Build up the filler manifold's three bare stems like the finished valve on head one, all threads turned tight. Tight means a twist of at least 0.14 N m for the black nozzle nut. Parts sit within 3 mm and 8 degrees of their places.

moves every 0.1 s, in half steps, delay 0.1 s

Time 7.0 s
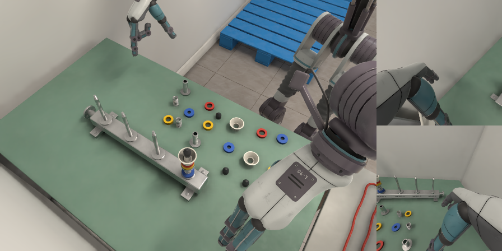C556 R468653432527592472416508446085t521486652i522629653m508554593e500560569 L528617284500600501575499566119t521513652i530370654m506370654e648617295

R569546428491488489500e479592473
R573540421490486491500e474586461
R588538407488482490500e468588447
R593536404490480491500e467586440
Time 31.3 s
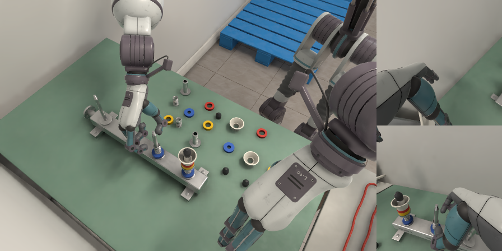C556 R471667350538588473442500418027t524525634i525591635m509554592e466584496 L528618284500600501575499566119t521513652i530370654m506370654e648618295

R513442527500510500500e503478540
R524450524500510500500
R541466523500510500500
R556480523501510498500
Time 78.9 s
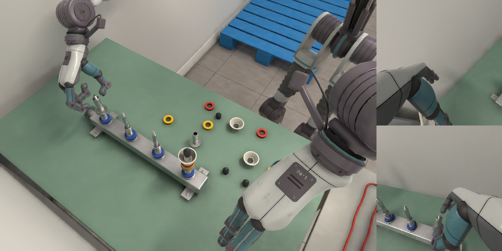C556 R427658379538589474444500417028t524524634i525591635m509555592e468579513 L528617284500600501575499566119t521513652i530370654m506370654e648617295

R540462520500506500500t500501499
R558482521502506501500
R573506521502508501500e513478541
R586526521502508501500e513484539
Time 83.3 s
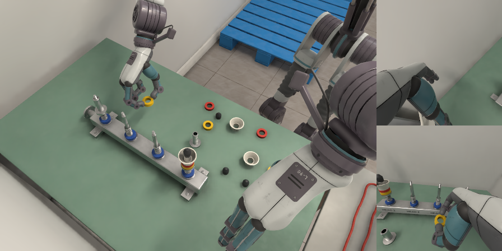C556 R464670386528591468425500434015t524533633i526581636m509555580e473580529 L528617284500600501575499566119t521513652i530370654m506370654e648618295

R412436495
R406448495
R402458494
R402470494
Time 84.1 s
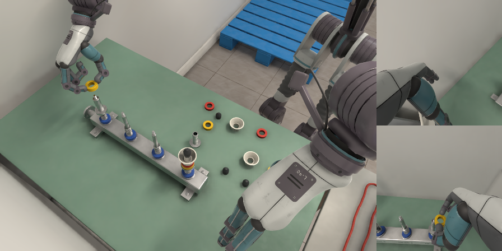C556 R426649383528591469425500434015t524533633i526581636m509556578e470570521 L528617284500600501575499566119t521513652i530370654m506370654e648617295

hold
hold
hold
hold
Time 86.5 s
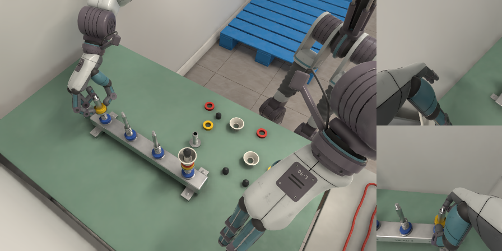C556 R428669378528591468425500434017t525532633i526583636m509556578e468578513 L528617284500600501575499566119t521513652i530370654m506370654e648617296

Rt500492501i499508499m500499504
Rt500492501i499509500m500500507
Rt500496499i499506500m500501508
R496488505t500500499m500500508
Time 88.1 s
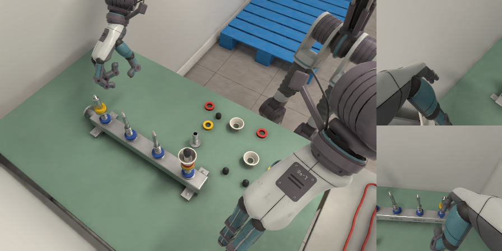C556 R445657395527591468425499434029t524524633i524592635m509554593e476572536 L528617284500600501575499566119t521513652i530370654m506370654e648617295

R597550516e513520520
R599554517e512526516
R596546514
R597552516
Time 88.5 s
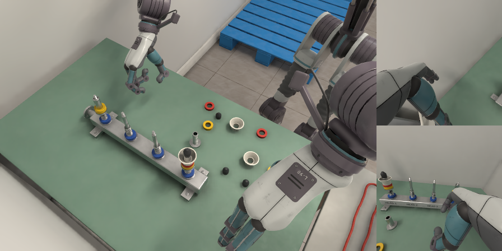C556 R469668399527591468425500434029t524524633i524592635m509554593e479576541 L528617284500600501575499566119t521513652i530370654m506370654e648617295

R597554516
R596550514
R596550514e505534497
R596550515e504534495
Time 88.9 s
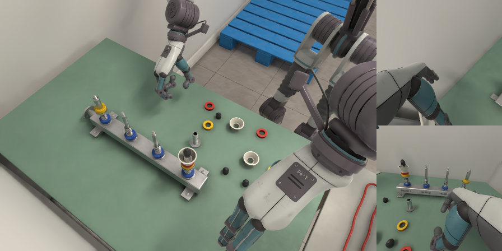C556 R490679403527591468425500434029t524524633i524592635m509554593e481584543 L528617284500600501575499566119t521513652i530370654m506370654e648617296

R592548514
R576538512
R554528507
R530516505
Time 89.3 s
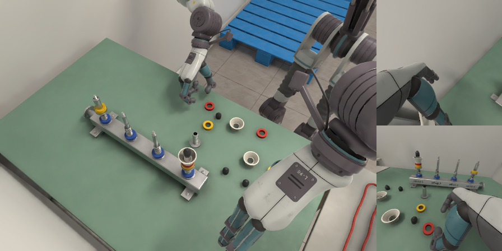C556 R507688406528591468425500434029t524524633i524592635m509554593e483592542 L528617284500600501575499566119t521513652i530370654m506370654e648618295

hold
hold
hold
hold
R506504493
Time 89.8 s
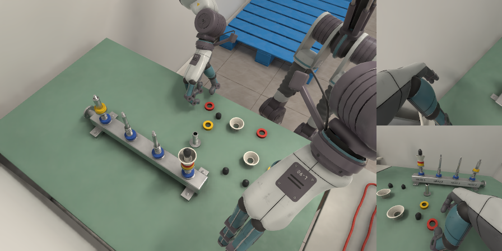C556 R510690406528591468425500434029t524524633i524592635m509554593e483594541 L528617284500600501575499566119t521513652i530370654m506370654e648618295

R513510485t500501500i500499500
R518522480t500504500i501496500
R518530480t500505500
R512532489t500505500i501495500e495522476
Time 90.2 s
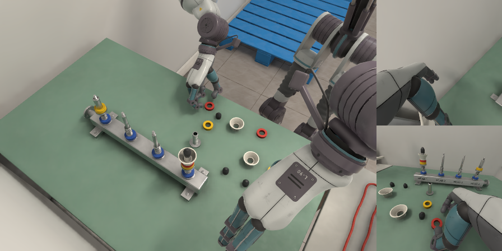C556 R513693403528591469425500434025t525526633i525590635m509554593e482597538 L528617284500600501575499566119t521513652i530370654m506370654e648618295

R504526495i500495500
R501514498t499502500i500495500
Rt499502500i500495500
Rt500502500i501495500
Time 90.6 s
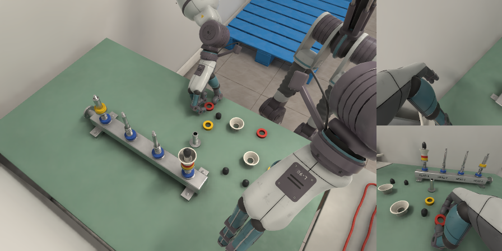C556 R514697402528591469425500434018t524531633i525584635m509554593e481601535 L528617284500600501575499566119t521513652i530370654m506370654e648618295

Rt500498500i500499500
Rt500501499i500498499m500500499
Rt501504498i501496497m500499496
Rt501507498i501494497
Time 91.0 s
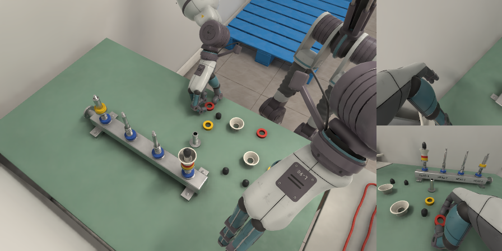C556 R514697402528591469425500434017t524530633i526582635m509554592e481601535 L528617284500600501575499566119t521513652i530370654m506370654e648618295

Rm500500496
R498498499t500506498i501493498m500500496
R492486498m500500496
R484470497t500506498m500500496
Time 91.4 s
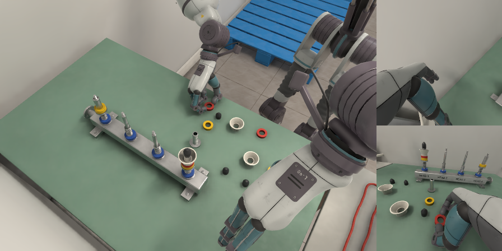C556 R514697402528591469425500434015t525533633i526581635m509554587e481601535 L528617284500600501575499566119t521513652i530370654m506370654e648618295

R462452493m500500496
R441442489
R425438484m500500496
R419440485e490448505
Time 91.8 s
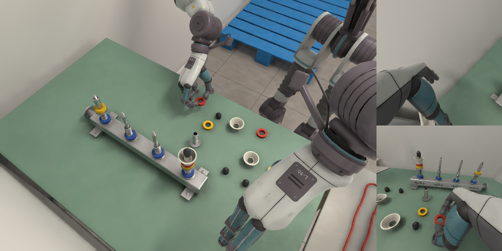C556 R505686400528591468425500434014t524533633i526581635m509554582e481594537 L528617284500600501575499566119t521513652i530370654m506370654e648618295

R413442483e489450501
R411446482m500502499e492458500
R411448482e492464498
R411448482e491464495
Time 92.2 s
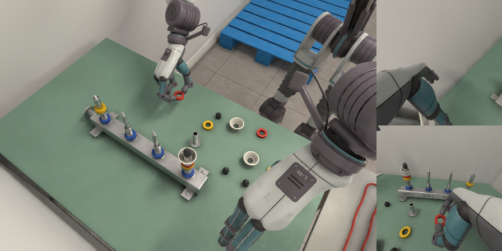C556 R486674396528591469425500434015t524533633i526581635m509555579e479584538 L528618284500600501575499566119t521513652i530370654m506370654e648618295

R411450484
R409450484
R409448482
R409452482
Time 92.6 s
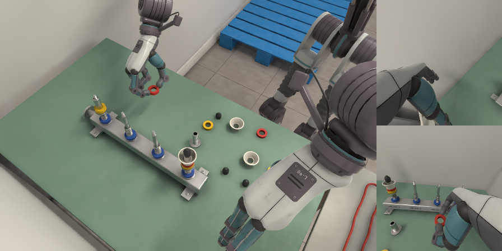C556 R466663392528591468425500434015t524533633i526581635m509556579e477577536 L528617284500600501575499566119t521513652i530370654m506370654e648618295

R409454482e486472475
R408456481
R406460481
R405468483
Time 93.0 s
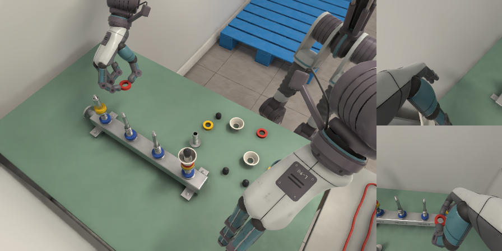C556 R446654388528591468425500434015t524533633i526581635m509556579e474571531 L528617284500600501575499566119t521513652i530370654m506370654e648617295

R408474481
R413482483e485492460
R433496487
R455504491
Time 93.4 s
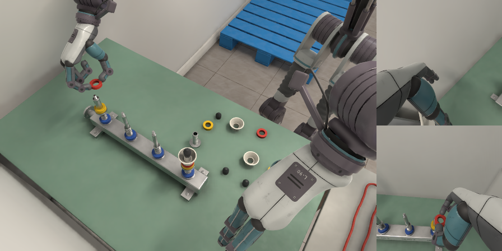C556 R427649384528591469425500434015t524533633i526581635m509556579e471569523 L528617284500600501575499566119t521513652i530370654m506370654e648617295

R478506496
hold
hold
hold
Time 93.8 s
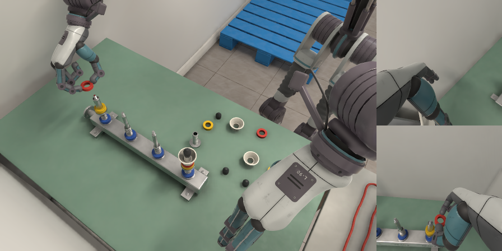C556 R423650383528591468425500434015t524533633i526581635m509556579e470570520 L528617284500600501575499566119t521513652i530370654m506370654e648617295

hold
hold
R509504490
R518504480
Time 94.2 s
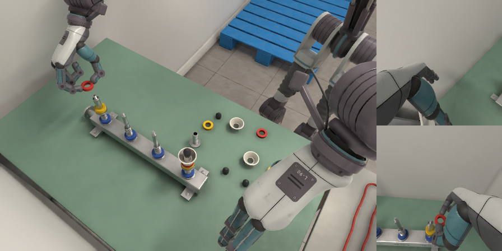C556 R423650383528591468425500434015t524533633i526581635m509556579e470570520 L528617284500600501575499566119t521513652i530370654m506370654e648617296

R522508473
R522510475
R515516486
R504518495
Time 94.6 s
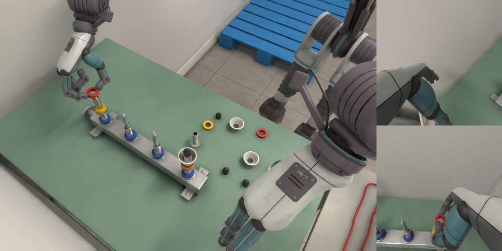C556 R428652378528591469425500434015t524533633i526581635m509556579e469571517 L528618284500600501575499566119t521513652i530370654m506370654e648617296

R500520500e498500493
R500520500
R500520500
R500526500
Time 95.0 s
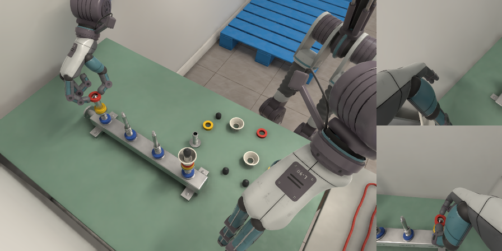C556 R428656378528591468425500434015t524533633i526581635m509556579e468571516 L528617284500600501575499566119t521513652i530370654m506370654e648617296

R500534500
R500542500
R500538500
R498526499t500504498i501494498
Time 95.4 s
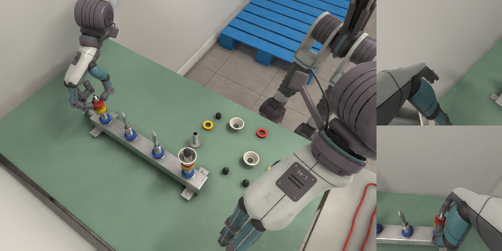C556 R428664378528591469425500434015t524533633i526581635m509556579e468574514 L528618284500600501575499566119t521513652i530370654m506370654e648617296

R500514500t500501499i500498499
R500508500t500499500i500501500
hold
Rt500498500i500501500
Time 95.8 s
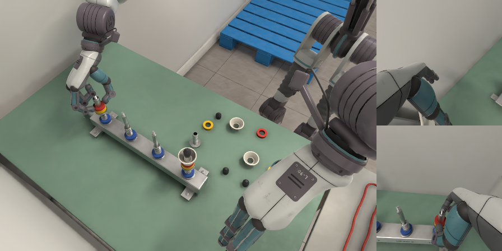C556 R428666378528591468425500434017t525532633i526583635m509556579e468576513 L528617284500600501575499566119t521513652i530370654m506370654e648617295

Ri500501500
Rt500496501i500503500
R500502500t500492502i499508500m500499504
Rt500492501i499508500m500500507
Rt500496499m500500507
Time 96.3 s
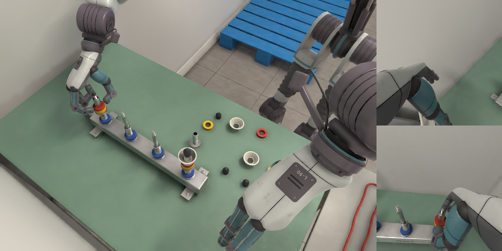C556 R428667378528591468425500434023t524527634i525587635m509556580e468576513 L528618284500600501575499566119t521513652i530370654m506370654e648617296

R500496500t500500499m500500507
R499484504m500499506
R498466508m500499505e501480511
R499446510
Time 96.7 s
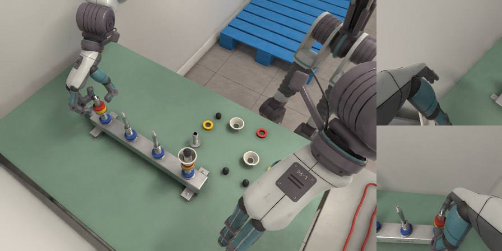C556 R428666378528591469425500434029t524524634i525592635m509555589e468576514 L528618284500600501575499566119t521513652i530370654m506370654e648617296

R507436510500502500500t500501500i500499500m500500502
R522440509t500504500i500496500
R538452507501502498500
R552466501499502498500t500505500i501495500
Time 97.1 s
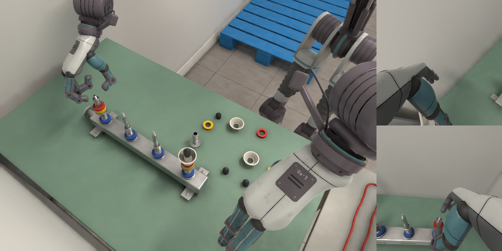C556 R430653380527591468424500435027t524525634i525591635m509554593e469571519 L528617284500600501575499566119t521513652i530370654m506370654e648617296

R568480497499502498500t500500499i500499499
R581498493498504499500t500502499i500498499m500500499e504498514
R589510488498504499500t500499500i500498500m499500500
R596522486499504498500t500503500m500500501
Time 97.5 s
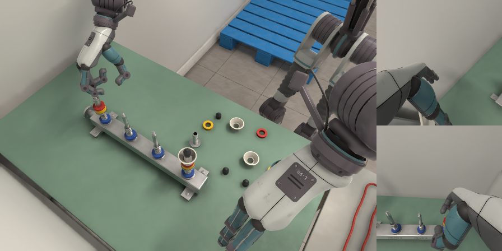C556 R441648380527590467423500436022t524528633i525587635m509554593e471570524 L528618284500600501575499566119t521513652i530370654m506370654e648617295

R596528484499504498500t500501500i500498500m500500499
R596536484499504498500i500499500m501500500
R596538484499506498500i500499500
R594544484499506498500t500501500i500501500m500500501e498538479
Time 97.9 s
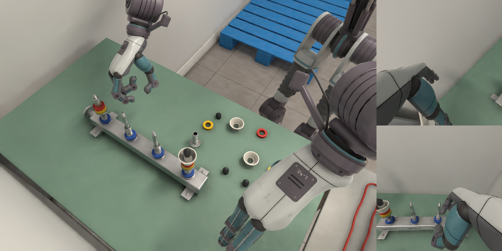C556 R462653377527590465421500439019t524530633i525585635m508555592e471575524 L528617284500600501575499566119t521513652i530370654m506370654e648618295

R592548483498504499500i500501500e497540474
R588554484498504499500e498546470
R583560487499504498500e499554468
R568564489e502554471
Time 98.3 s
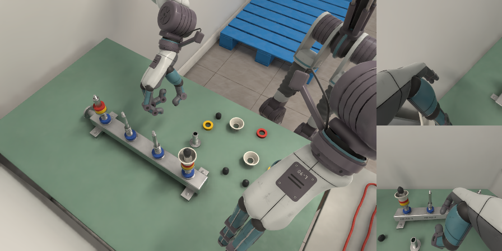C556 R484664373526589463418500443018t524531633i525585635m509554593e471585518 L528618284500600501575499566119t521513652i530370654m506370654e648617296

R552568492498502499500e505552474
R531556494
R515544498500502500500
R504524499
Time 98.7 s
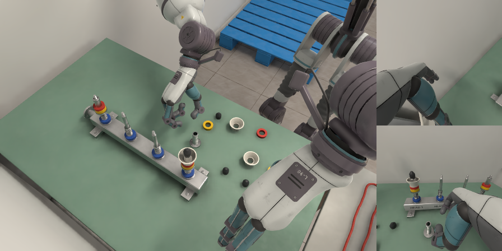C556 R496678372526588461417500444018t524531633i525585635m509554593e472595513 L528617284500600501575499566119t521513652i530370654m506370654e648617295

hold
hold
hold
R507502490
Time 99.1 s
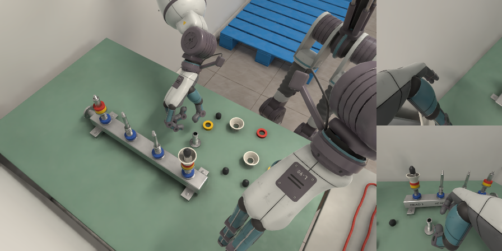C556 R497681372526588461417500445018t524531633i525585635m509554593e472597512 L528617284500600501575499566119t521513652i530370654m506370654e648617295

R514504479t500501500i500498500
R522516469t500505500i501495500
R523528465
R517544476i501495500e502528465
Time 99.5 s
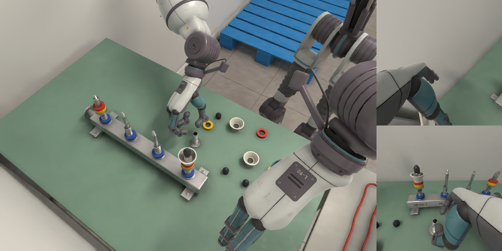C556 R499682368526588461417500445016t524533633i526583635m509554593e472600508 L528617284500600501575499566119t521513652i530370654m506370654e648617295

R507550490i500495500
R502546499i500495500
R502534501t499496500i500495500
R500516500t500496500i501495500
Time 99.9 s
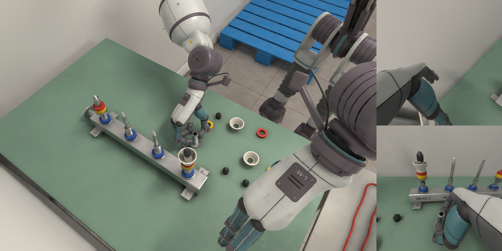C556 R502693364526589461417500445009t524536633i526576635m509554593e473606503 L528618284500600501575499566119t521513652i530370654m506370654e648617295

R500506500i501495500
Rt500502500i500500499m500500499
Rt500505499i500499499m500500497
Rt500508498i500497498m500499496
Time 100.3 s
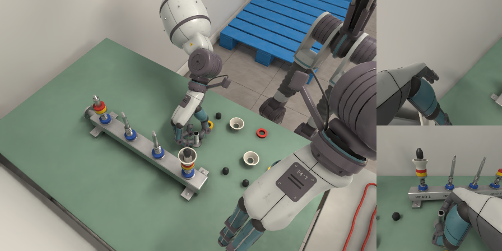C556 R502694364526589461417500445009t524534633i527573635m509555593e473608503 L528617284500600501575499566119t521513652i530370654m506370654e648617295

Rt501507498i501495498m500500496
Rt501507498i501494498m500500496
Ri501494498m500500496
Ri501493498m500500496
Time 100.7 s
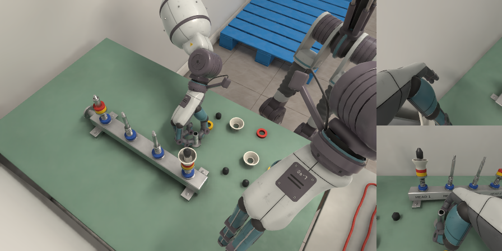C556 R502694364526589461417500445005t524538633i527572634m509554588e473608503 L528617284500600501575499566119t521513652i530370654m506370654e648617295

Rt501507498m500500496
R498498499m500500496
R496484501
R487464500m500500497e490472505
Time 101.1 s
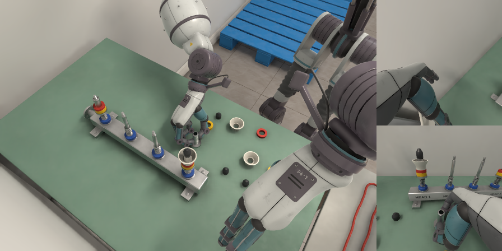C556 R502694364526589461417500445005t524538633i527572635m509554583e473608503 L528617284500600501575499566119t521513652i530370654m506370654e648617295

R470440502e486452513
R453422505m500501498e484442520
R438416505e486436527
R431418507e488436528
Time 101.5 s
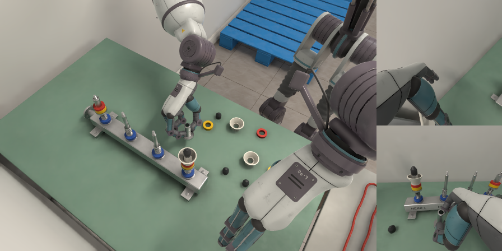C556 R494680365525589461417500445005t524538633i527572635m509555580e471599506 L528618284500600501575499566119t521513652i530370654m506370654e648617295

R426416503e490434526
R427424508e493440525
R423422507e497442526
R421424506e498446522
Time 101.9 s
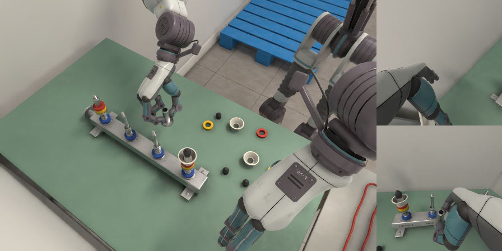C556 R478663366526588461417500445005t524538633i527572635m509555579e469586511 L528618284500600501575499566119t521513652i530370654m506370654e648618295

R417428507e499450518
R414440508e499456512
R412450508
R417464507
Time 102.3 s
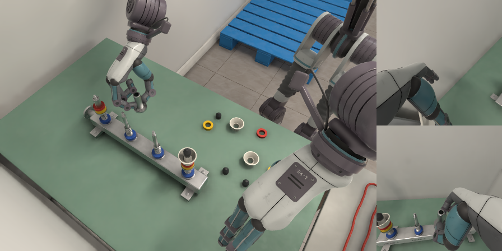C556 R462650367526589461417500445005t524538633i527572635m509555579e468575516 L528618284500600501575499566119t521513652i530370654m506370654e648617295

R434486506
R453500503
R474504503
hold
